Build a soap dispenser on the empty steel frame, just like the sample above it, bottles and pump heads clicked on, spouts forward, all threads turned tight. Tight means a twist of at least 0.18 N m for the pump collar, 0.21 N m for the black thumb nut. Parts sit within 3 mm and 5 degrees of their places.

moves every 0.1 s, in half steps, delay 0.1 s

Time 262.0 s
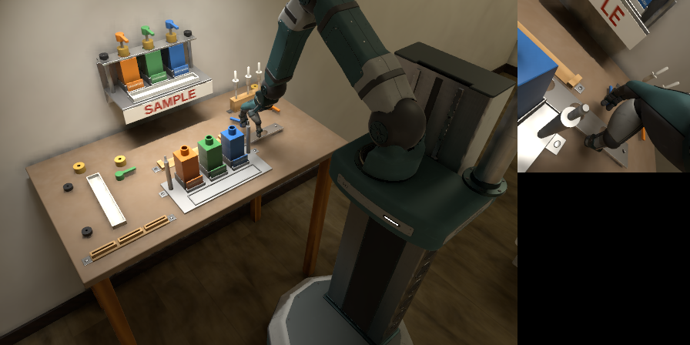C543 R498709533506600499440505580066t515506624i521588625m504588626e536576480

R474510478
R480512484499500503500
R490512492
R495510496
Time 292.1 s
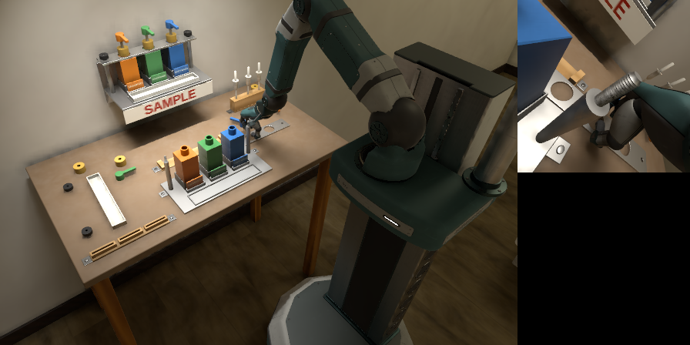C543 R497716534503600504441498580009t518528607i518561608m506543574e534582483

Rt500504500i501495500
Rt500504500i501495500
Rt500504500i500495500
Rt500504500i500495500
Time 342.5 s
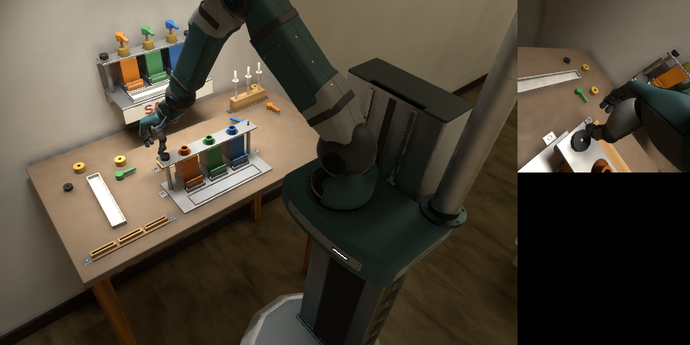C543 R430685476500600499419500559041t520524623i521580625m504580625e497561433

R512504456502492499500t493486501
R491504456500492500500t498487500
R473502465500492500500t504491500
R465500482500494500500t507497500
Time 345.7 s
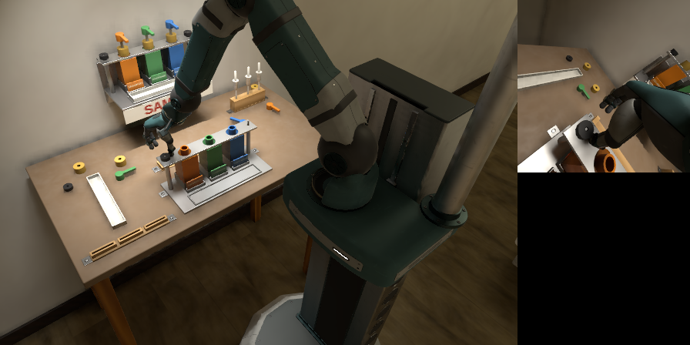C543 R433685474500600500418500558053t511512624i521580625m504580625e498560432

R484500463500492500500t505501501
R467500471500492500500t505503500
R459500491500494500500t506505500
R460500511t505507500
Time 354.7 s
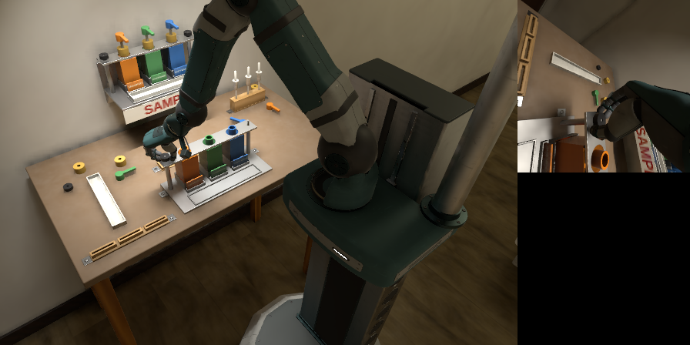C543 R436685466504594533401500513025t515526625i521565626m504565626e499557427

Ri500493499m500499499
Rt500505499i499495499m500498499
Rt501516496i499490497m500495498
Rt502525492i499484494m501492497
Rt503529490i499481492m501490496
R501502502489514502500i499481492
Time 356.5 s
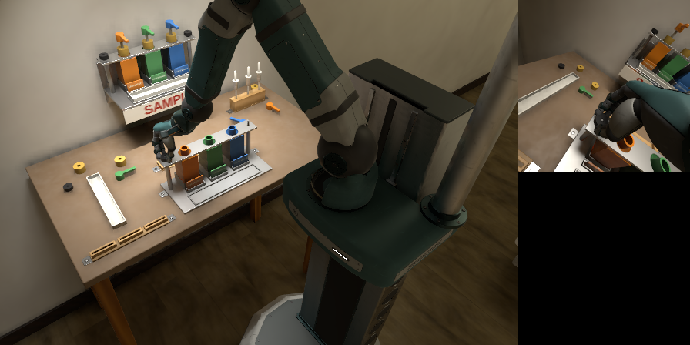C543 R436685466481597486438499578016t508529624i523558625m504564625e500557430

hold
R505502504498504501500t517527490m500487496
hold
Rt515524492i497487494m501489496
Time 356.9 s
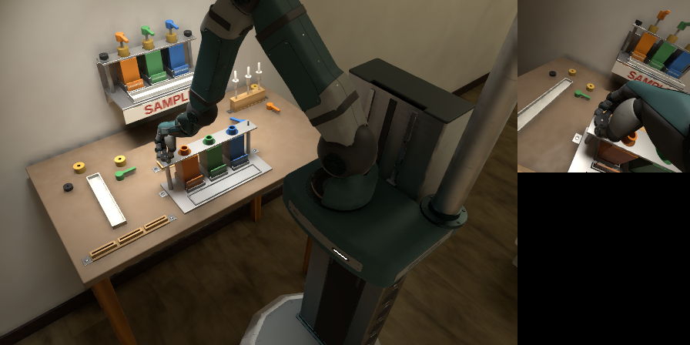C543 R436685466472595484447499585017t508529624i524558625m504564625e500557430

Rt507510498i498494498m500496499
R504504502t499500500i500501500m500501500
Rt499497500i500502500m499503500
Rt500496500i500504500m499505501
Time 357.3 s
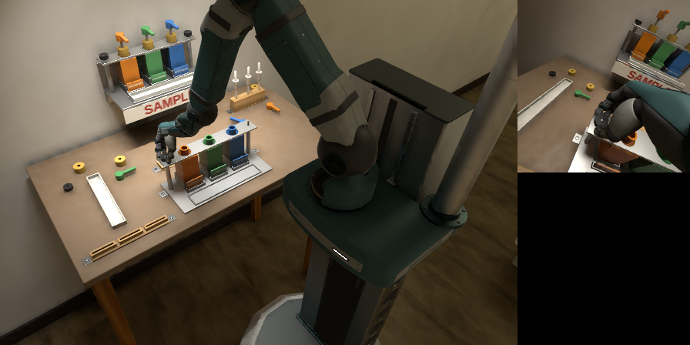C543 R436685466472594483448499585019t507528624i524559626m504565625e500557430

Rt504487500i500517499m500515500
R503502501t506484500i499523498m500519500
R497478502t506490500i498517499m500522500
R486452504501496497500i498506500m500517500
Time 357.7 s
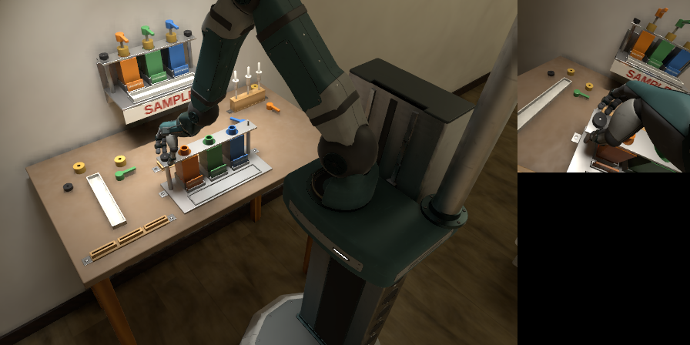C543 R436685467472594483448500586049t512514624i524579625m504579624e500557431

R459462510504488495500i498499501m500501501
R429496515509480492500m500493501
R409526520510476489500t501501500
R405540523510476489500i500499500m500495500
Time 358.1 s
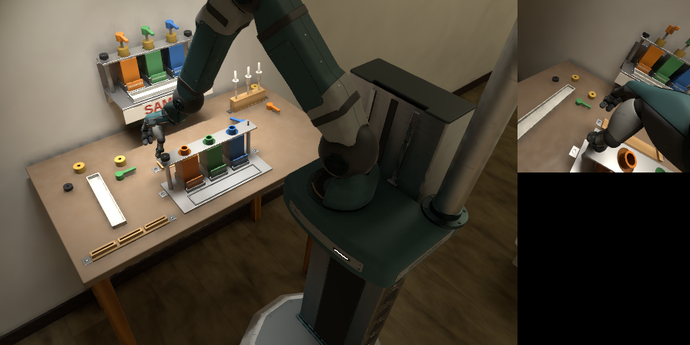C543 R426680469478596485440499580054t514513624i521581626m504583625e500557429

R409544518511476491500
R410544515512476492500
R407546514510478494500
R406546513510478494500
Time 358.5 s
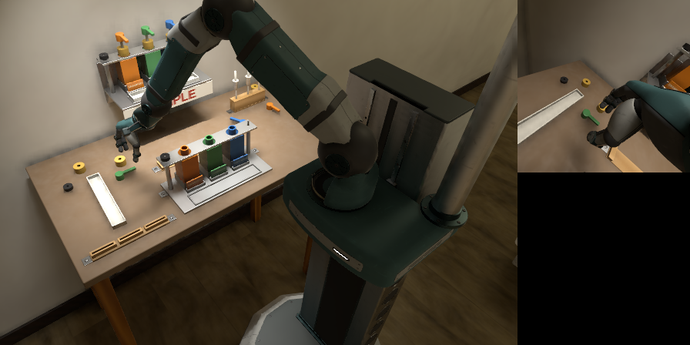C543 R406690474488599489426499568051t515514624i521580626m504580625e487570433

R408546512512476492500
R408546509512476492500
R410544508510478494500
R413542506510478494500
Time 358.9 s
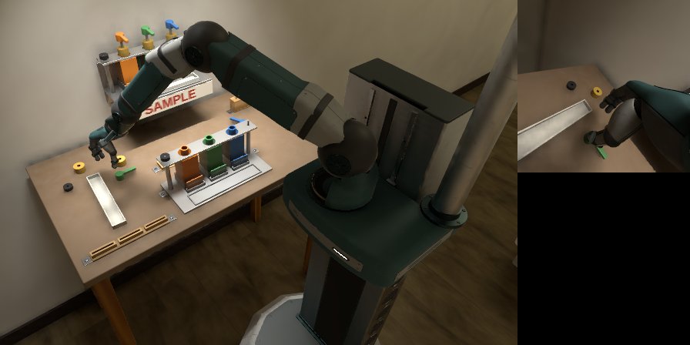C543 R387700476496600494416500554051t515514624i521580626m504580625e476589435

R430536502510482496500
R449528502506488498500
R469520501504492500500
R487518499
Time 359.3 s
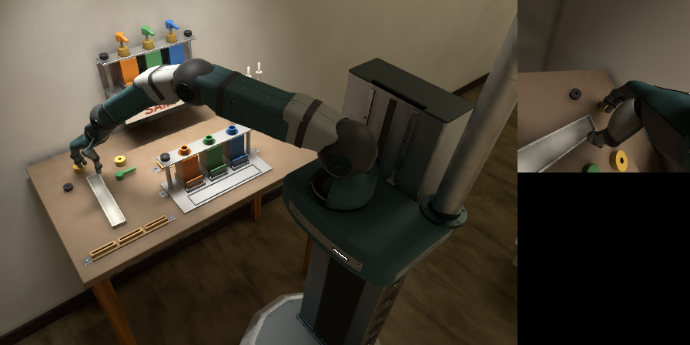C543 R373707477501600499410501544051t515514624i521580626m504580625e470608435

R497512499
hold
R500500500
hold
hold
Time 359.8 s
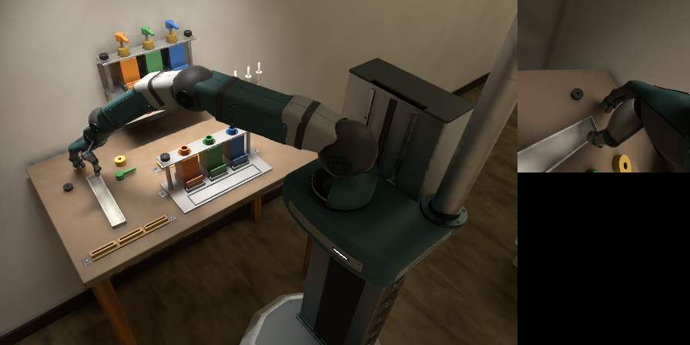C543 R372709477500600500410500543051t515514624i521580626m504580625e469612435

B508500500
B522500500
B535500500
B540500500
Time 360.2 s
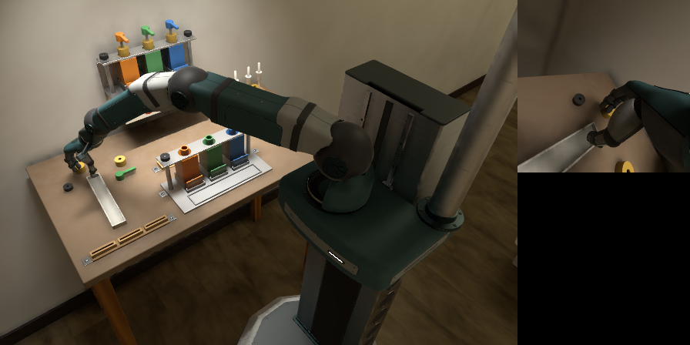C543 R368708474500600500410500543051t515514624i521580626m504580625e466612433

B537500500
B524500500
hold
hold
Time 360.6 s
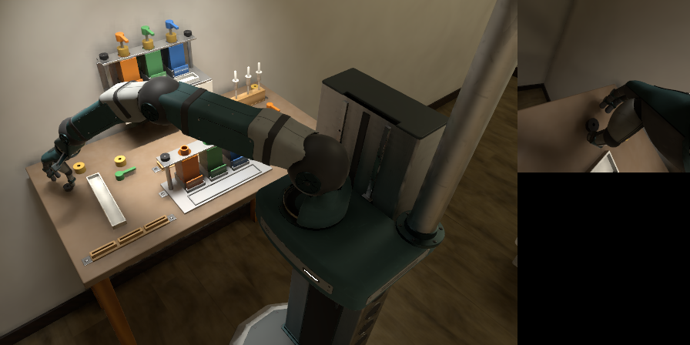C543 R357709465501600500410500543051t515514624i521580626m504580625e454612424

hold
hold
hold
hold
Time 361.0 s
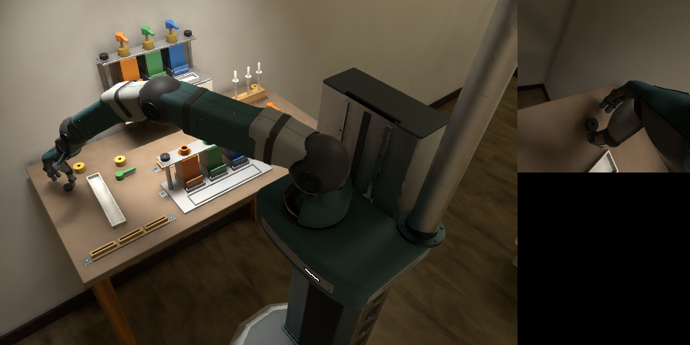C543 R357709466500600500410500543051t515514624i521580626m504580625e454612424

hold
hold
hold
R500510500
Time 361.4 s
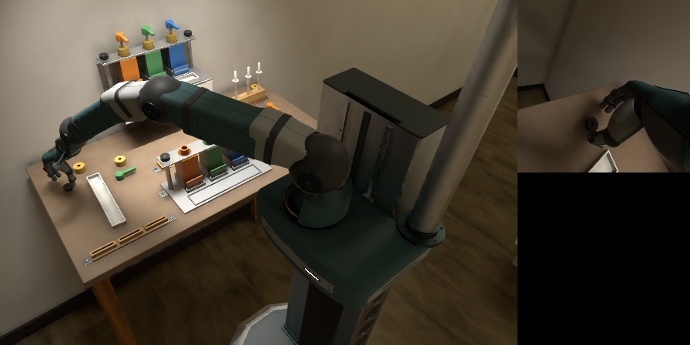C543 R357709466500600500410500543051t515514624i521580626m504580625e454612424

R501518502
R503518501
R501512502
hold
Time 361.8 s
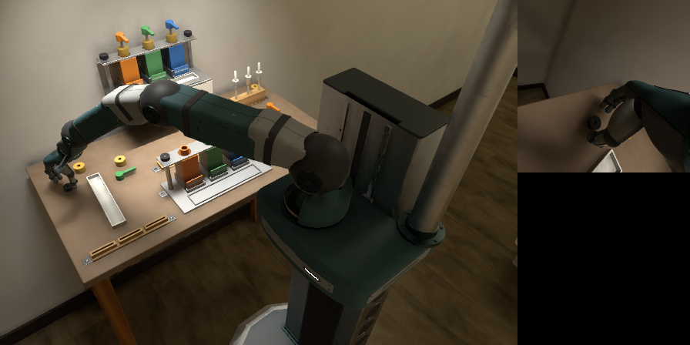C543 R357712466500600500410500543051t515514624i521580626m504580625e454614424

R500502500
hold
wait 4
R502512499t500504500i500495500m500495500
R502524499
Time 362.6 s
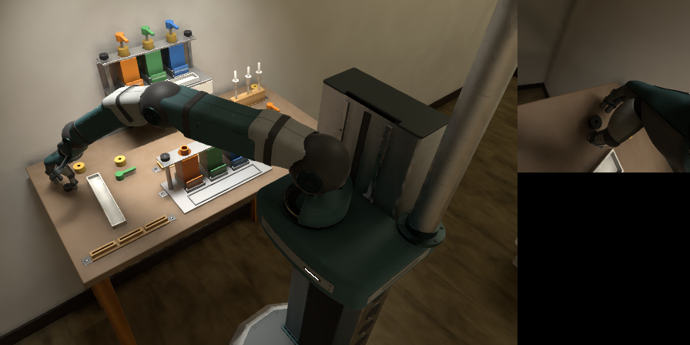C543 R357712466500600500410500543051t515514624i521580626m504580625e454615424

R500524500t500504500i500495500m500495500
R500516500t500504500i500494500m500495500
Rm500495500
Rt500503500i500494500m500495500
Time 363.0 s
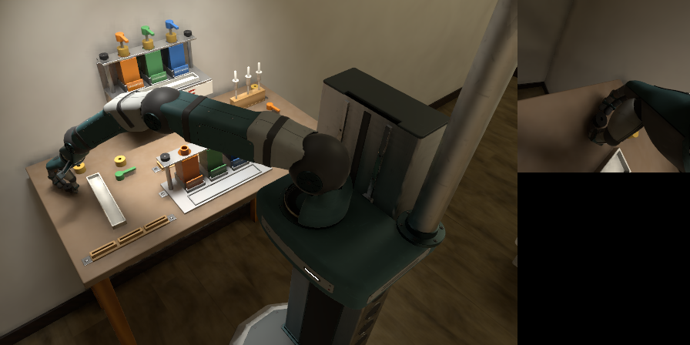C543 R358717466500600500410500543041t515518624i521574626m504574625e453619424

Rt500503500i500494500m500495500
Rt500504500i500494500m500495500
Ri500494500m500495500
Rt500504500i500494500m500495500
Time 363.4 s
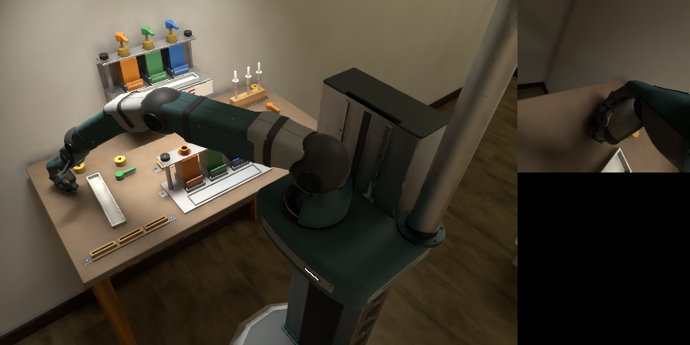C543 R358717466500600500410500543030t515522624i521567626m504568625e453619424

Ri500494500m500495500
Rt500504501i500493500m500495500
Rt500499500i500498499m500495500
R500502500t500502500i500497499m500499500
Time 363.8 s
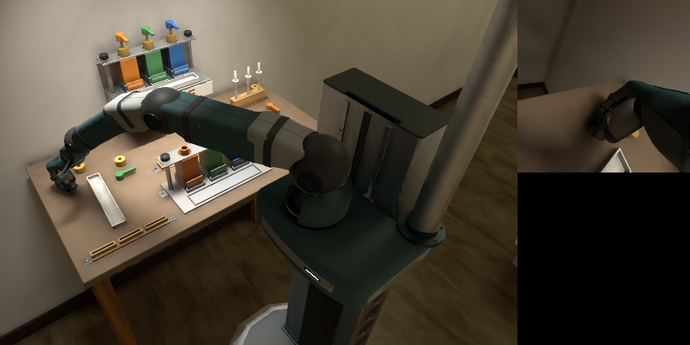C543 R358717466500600500410500543022t515524624i521562626m504562626e453619424

Rt501508498i499494498m500499499
Rt501515496i499491497m500498498
R503496501t501518495i499489496m500496497
R515476505500502500500m500495498
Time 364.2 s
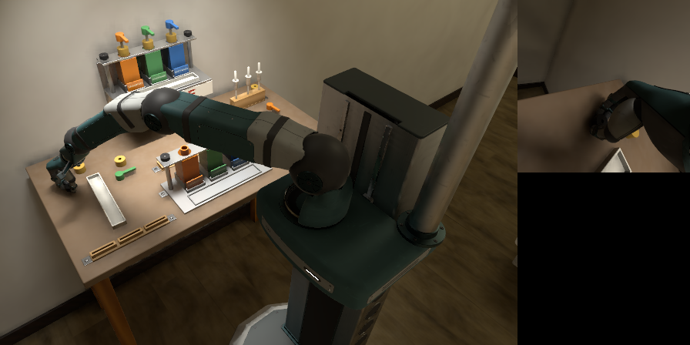C543 R358717466500600500410500543019t515526624i521559625m504561625e453619424

R531452508500504500500m501493498
R557444516500506500500
R580448520500508500500
R589452521500510500500
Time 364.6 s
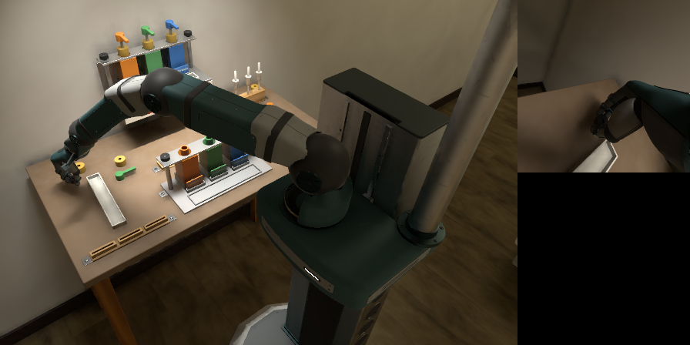C543 R364709468500600500411500545018t515527624i521558625m504561625e456605425

R590452518499510498500
R592450517499510498500
R592448515499510498500
R593450512499510498500
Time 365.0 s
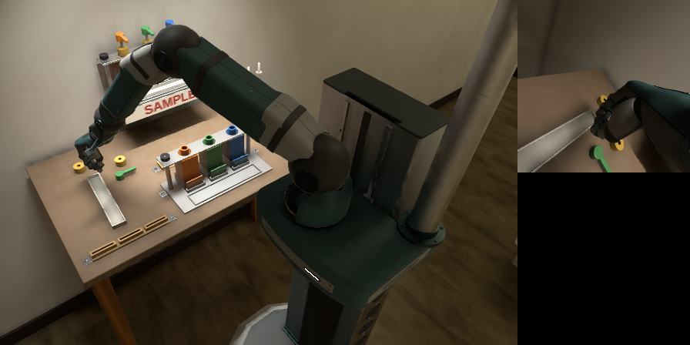C543 R384699472499600500415499552018t515527624i521558625m504561626e465585427

R592450510499510498500
R593450507499510498500
R591448506499510498500
R589450502499510498500
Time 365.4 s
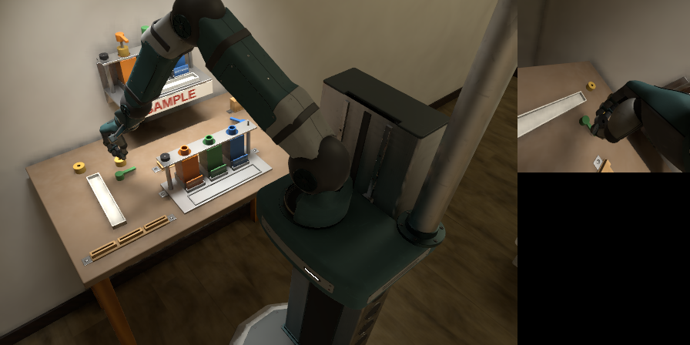C543 R403688473499600500419499558018t515527624i521558625m504561626e476569426

R583454499499508498500
R567464497499506498500
R549474499499506498500
R529490501
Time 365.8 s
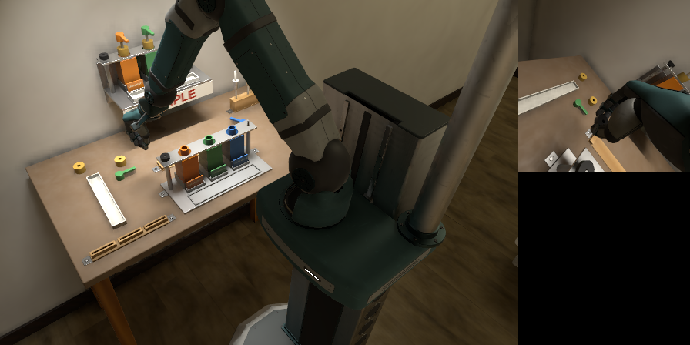C543 R420678472499600500423499563017t515527624i521558625m504561626e488557422

R515504502
R506508501
Ri500492498m500492497
hold
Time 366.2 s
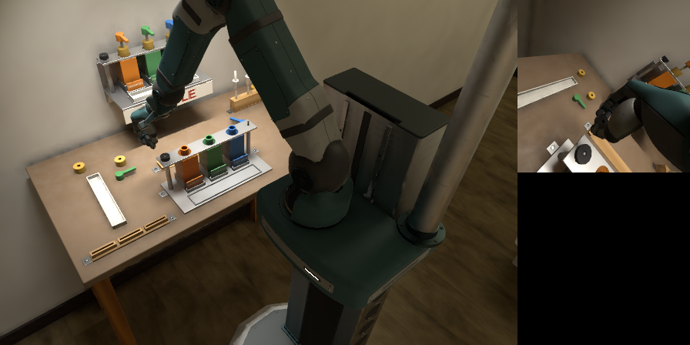C543 R424677472500600500424500565017t515527624i521558625m504562626e490555421

hold
R514484503500502500500
R532472506500504500500t500514497i499492498m500492497
R554480506503506501500
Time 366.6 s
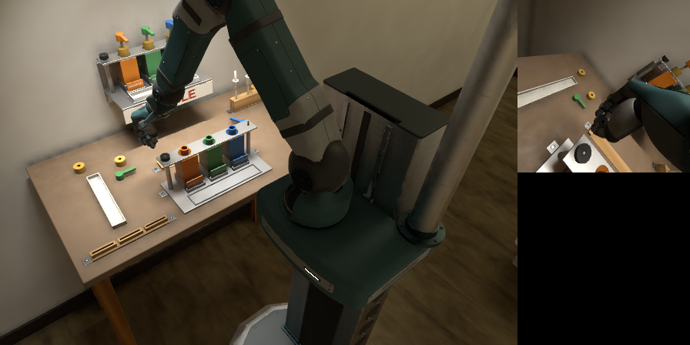C543 R425676473500600500424500565014t516529623i522556625m504560625e491555421

R565496506503508501500
R555504505502508499500
R539506506
R524510504
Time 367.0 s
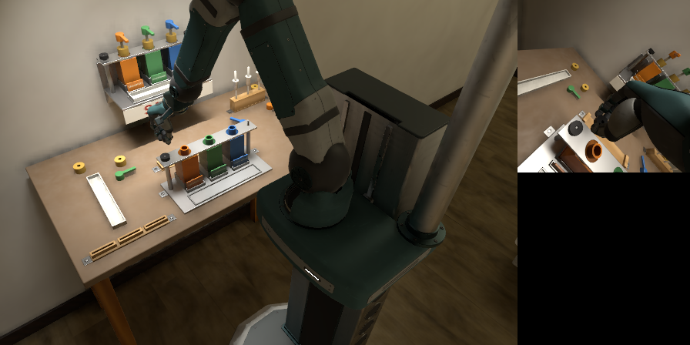C543 R437674474500600502428499569014t516529624i521556626m503559625e498551419

R513512501500502500500
hold
R501504502
hold
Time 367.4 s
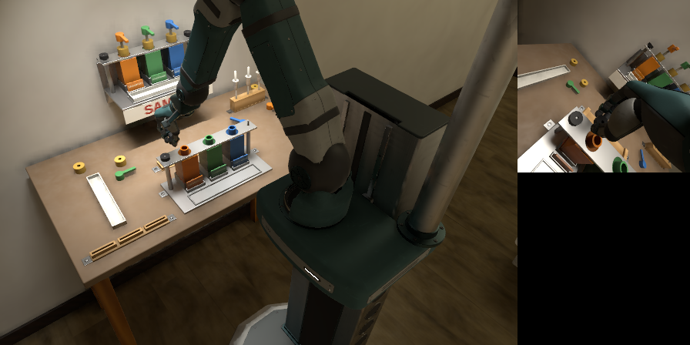C543 R440676474500600502429499570014t516529624i521556626m503559625e498551420

hold
hold
B493500500
B481500500
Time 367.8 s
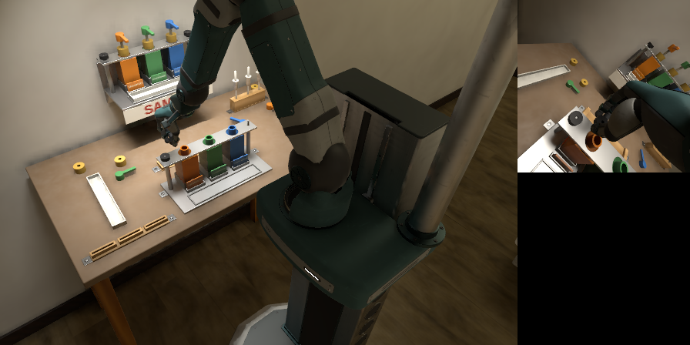C543 R440676474500600502429499570014t516529624i521556626m503559625e498551420

R504498502 B468500500
B457500500
B447500500
B441500500
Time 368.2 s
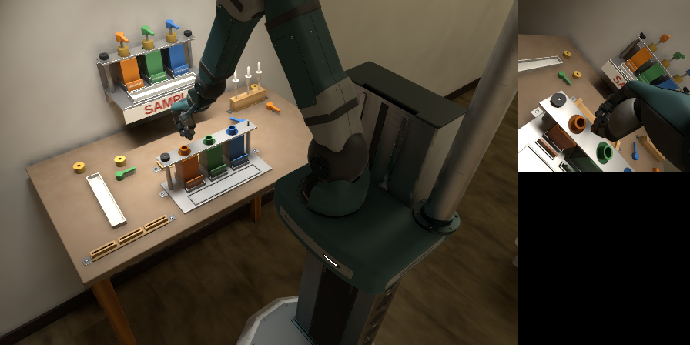C543 R453676483500600502429499570014t516529624i521556626m503559625e508551428

B437500500
B437500499
B440500499
Rt499514496m501492496 B447500500
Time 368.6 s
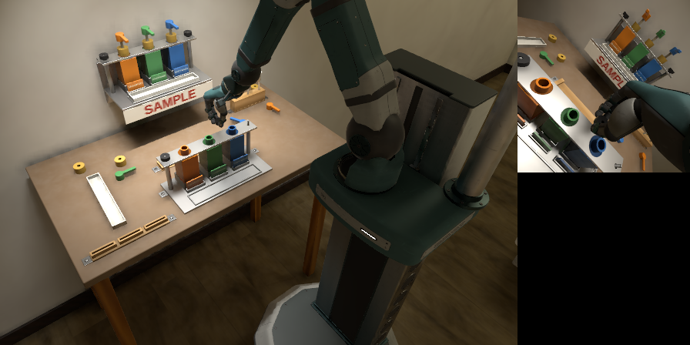C543 R474676500500600502429499570014t516529624i521555626m503559625e529551444

B455500500
B466500500
B479500500
B492500500
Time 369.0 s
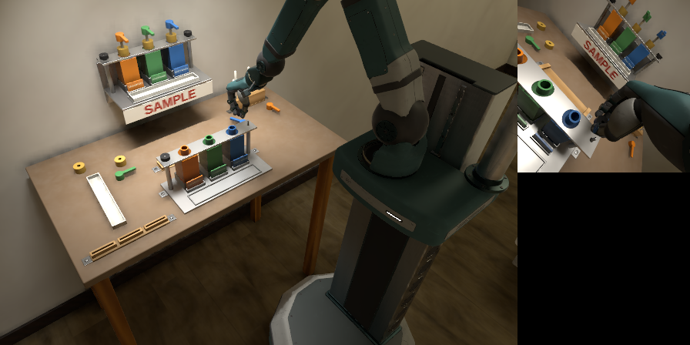C543 R488676511500600502429499570014t515529624i521555626m503559625e545551456

hold
hold
hold
R504500502
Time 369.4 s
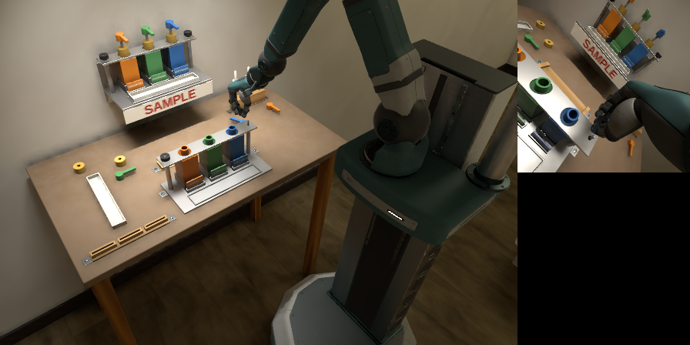C543 R489676511500600502429499570014t515529624i521555626m503559625e546551457

R514510500499506503500
R527520502500510504500
R525522503499508503500
R513516501
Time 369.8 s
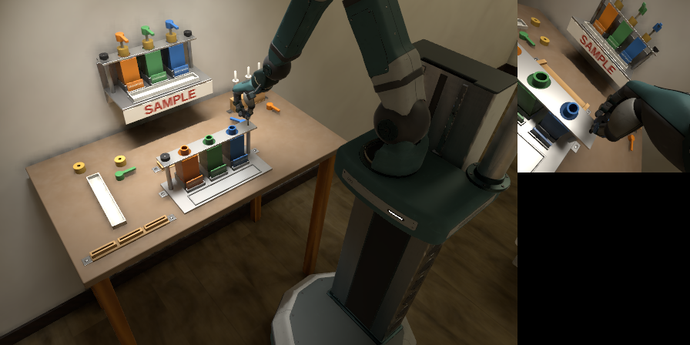C543 R492679511498600502432497573014t515529624i521555626m503559625e547551458

R504510500500502500500
hold
hold
R500500500
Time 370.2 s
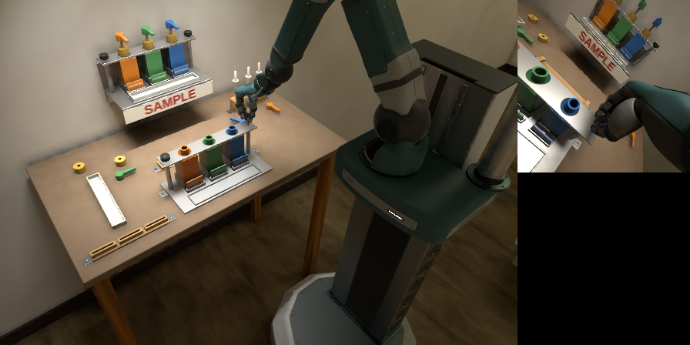C543 R493681511498600501433497574014t515529624i521555625m503560625e546552460

hold
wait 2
R499502503498502501500
R499504503498504501500
R499510503i499495498
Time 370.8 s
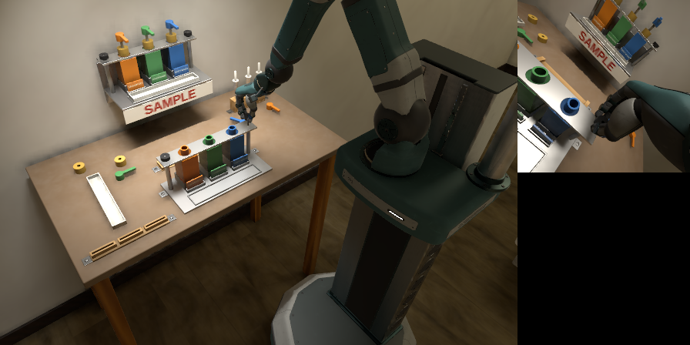C543 R493681511498600501433497575014t515529624i521555625m503560625e546552460

R500514500
R500516500
R500522500
hold
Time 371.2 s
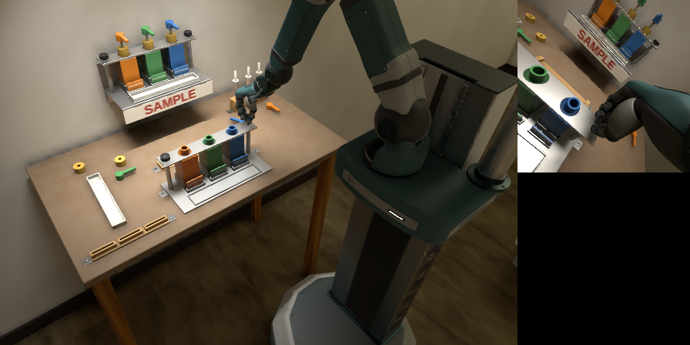C543 R493682512497600501434497575014t515528624i521555625m504559625e545553461

R500510500t502513496i500491496m501496499
R500500500t501508498i500494498m500500501
Ri500495498m500500501
Rt500507498i499495498m500499500
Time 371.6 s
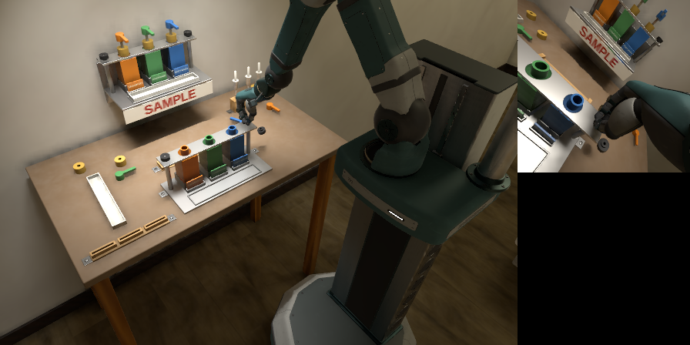C543 R493685511497600501434498575000t516538622i521549623m504553623e544555462

Rt500509497i499494498m500498500
Rt500508497i499495498
R499498503t499499500i501505501m500507502
R498498504t499485502i501519503m500520503
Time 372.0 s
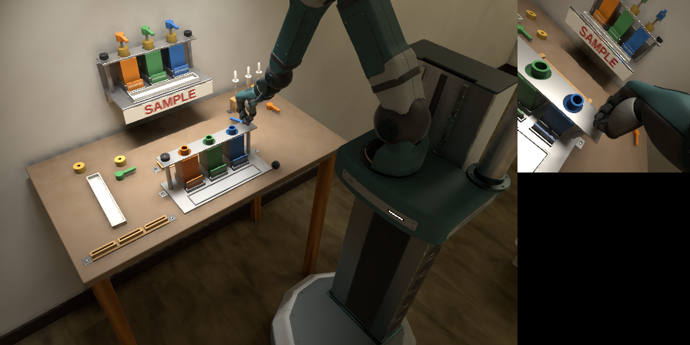C543 R493685511497600500434498575000t516538622i520548623m504551623e544555462

R495498510499500498500t499476502i501529502m500525502
R493500514t498476501i500525501m500517500
R492500517500498496500t499486500i500515499m500512499
R490500514500496496500t500495500m500506500
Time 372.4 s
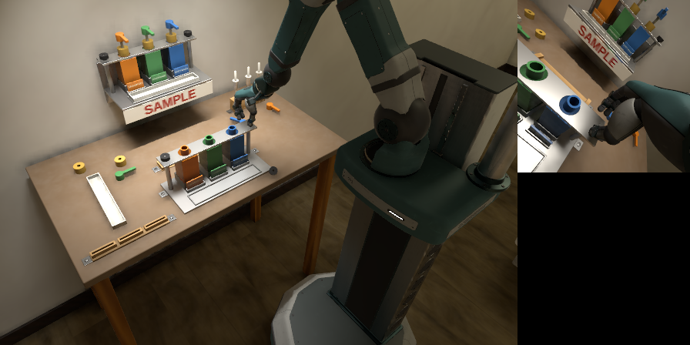C543 R492685513498600500434499575041t515518624i521574626m504574625e543555463

R478500502501494497500
R466500495500492500500i500501500
R465500505
R475500521500500500500
